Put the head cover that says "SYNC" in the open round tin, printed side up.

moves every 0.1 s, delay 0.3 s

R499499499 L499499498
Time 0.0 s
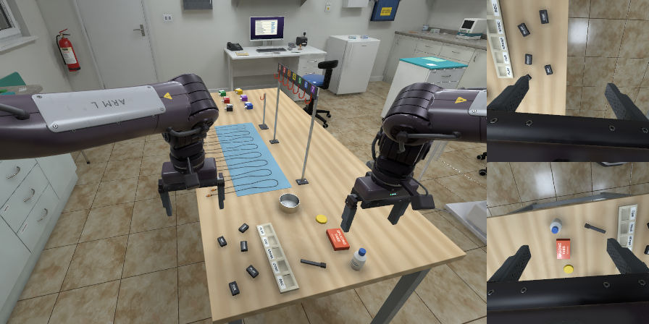C535 R571611344500600500402500481110e604518280 L470607351500600500402500480110e434524285

hold
R501498498
R504497499501500501500
R507496499501501501500
R510496499502501502500
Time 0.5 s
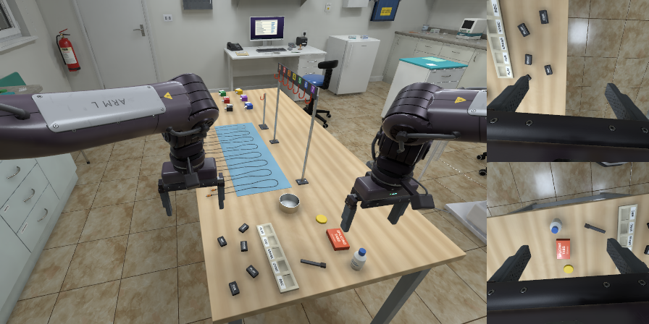C535 R571610344500600500402500481110e604518280 L470607351500600500402500480110e434524285

R513495499502501502500
R515495499502501503500
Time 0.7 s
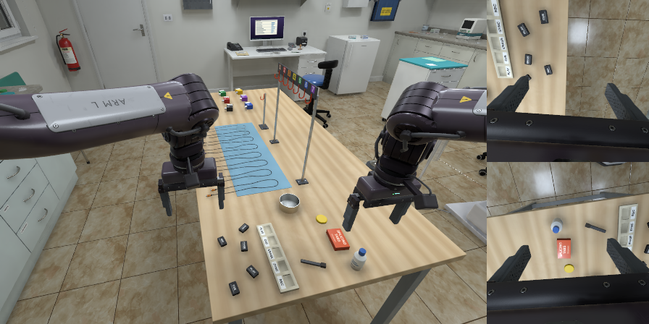C535 R572610344499600501402499481110e606518278 L470607351500600500402500480110e434524285

R517495499502501503500e509503489
R518495498503501504500e510504487
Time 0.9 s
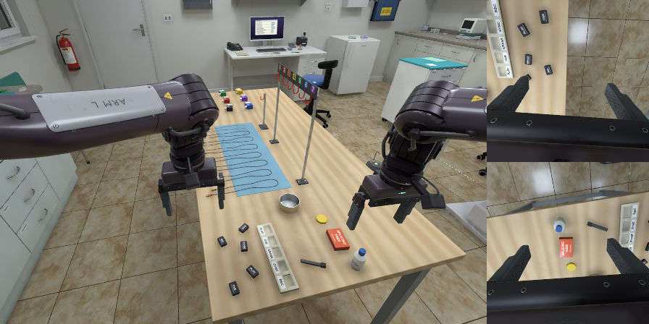C535 R575609344497600502402497482110e608519276 L470607351500600500402500480110e434524285

R518495497503501505500e512507486
R518498496503501506500e513511486
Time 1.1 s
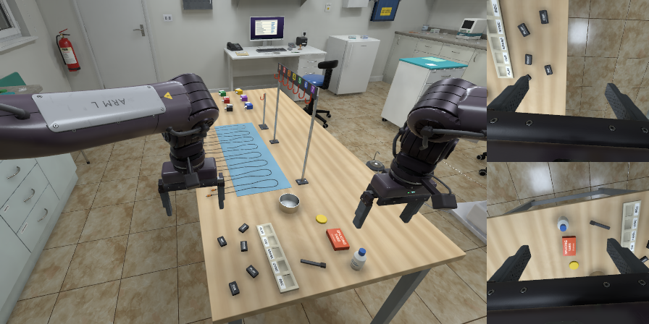C535 R579608344494600504402495482110e610520273 L470607351500600500402500480110e434524285

R517500496503500507500e513514486
R515502496504499507500e514517486
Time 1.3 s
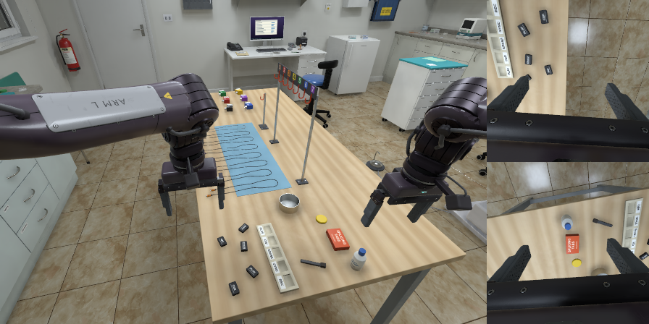C535 R583607344490599506402491483110e614522269 L470607352500600500402500480110e434524285

R512504495504498508500e514520486
R508507495504497509500
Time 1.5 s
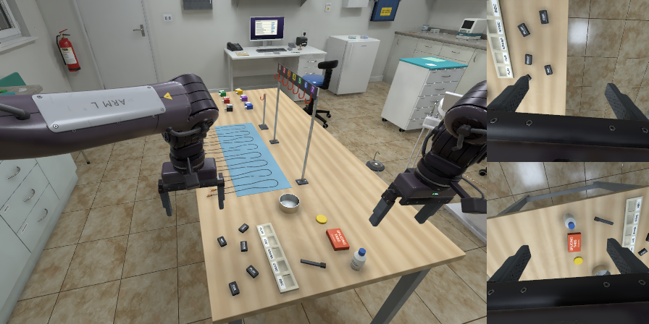C535 R587607344485598508402486483110e617526266 L470607352500600500402500480110e434524286

R504511496504496509500
R499513497504495510500
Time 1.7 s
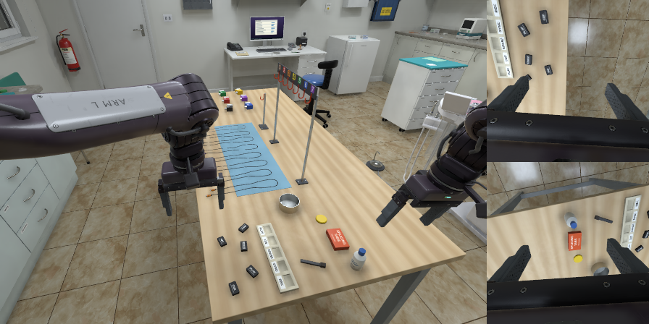C535 R590609343478597511404481481110e621531262 L470607352500600500402500480110e434524286

R493515497505494510500e509531494
R486517498505492510500e507536499
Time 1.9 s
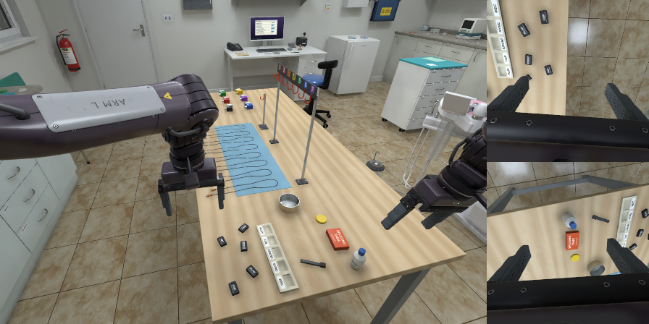C535 R591611343471595513406474477110e623536259 L470607352500600500402500480110e434524286

R478519500505490510500e505538504
R471520502506488510500e501539510
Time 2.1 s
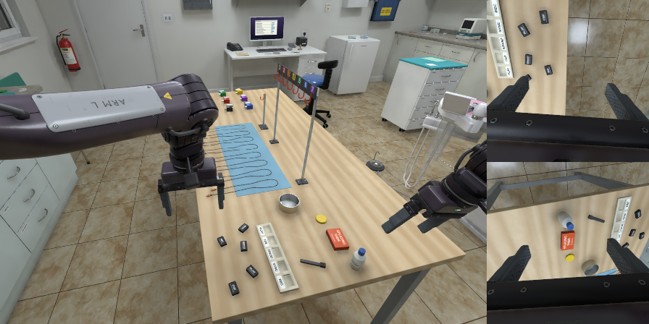C535 R590615343463592515410468472110e625543258 L470607352500600500402500480110e434524286

R464518504507486510500e498540513
R457516505507484509500e494539518
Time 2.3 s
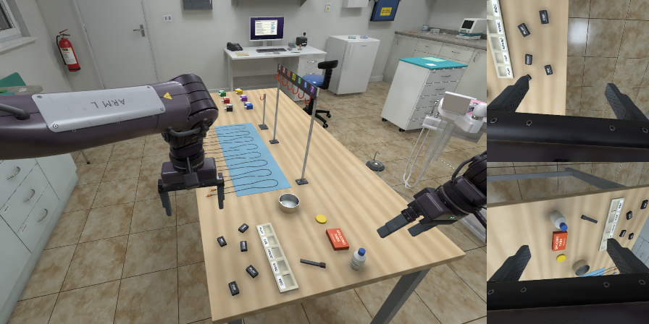C535 R585619343455588515415462464110e626550258 L470607352500600500402500480110e434524286

R451514506507483508500e490536524
R444508509509481507500e486532529
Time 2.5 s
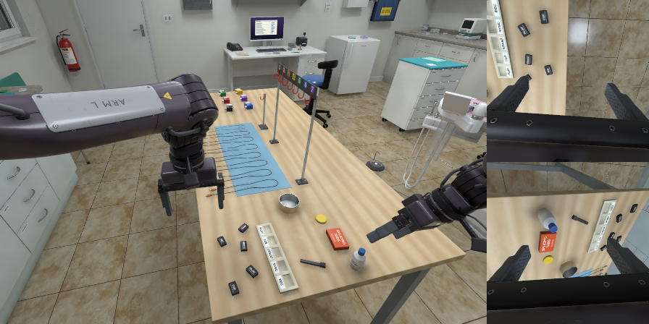C535 R578623345446583514422458453110e626558260 L470607352500600500402500480110e434524286

R441505507510479506500e483526532
R440501506510478504500e479520535
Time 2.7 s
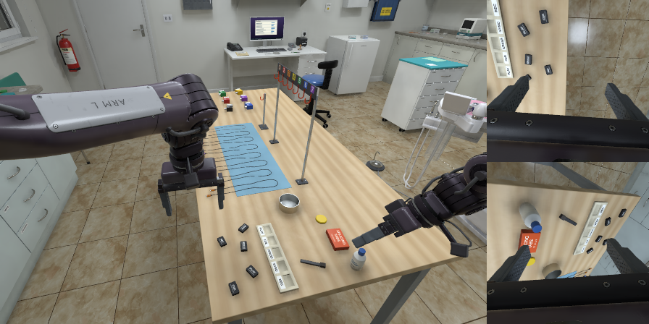C535 R567626346439579511432456441110e624565265 L470607352500600500402500480110e434524286

R439498505511477503500e476514538
R439496503512476501500e474508538
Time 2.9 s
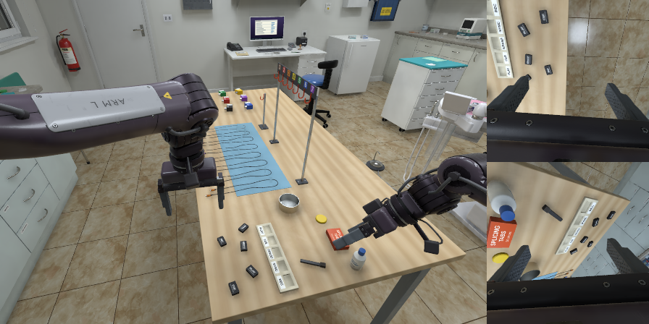C535 R555628348434575506445458428110e621571271 L470607352500600500402500480110e434524285

R443496501513476499500e472502539
R449496499514475496500e471495537
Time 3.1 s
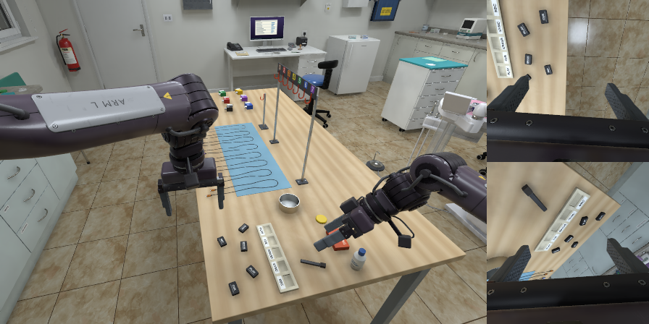C535 R541628349432573500460463416110e616574279 L470607352500600500402500480110e434524285

R456499498514475493500e470489534
R464501499514476490500e469484532
